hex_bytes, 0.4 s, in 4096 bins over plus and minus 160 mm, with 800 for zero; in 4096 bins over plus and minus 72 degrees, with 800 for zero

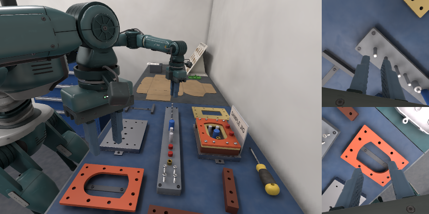R -100 214 273, 0 100 0, -66 0 -75, 40. L 75 291 757, 0 100 0, 43 0 -90, 19. Base. Camera 1202, 2 43 90, 100 -4 0

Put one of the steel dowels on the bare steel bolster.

800800800800800800A2B7F980484180B8067F8D32800800800
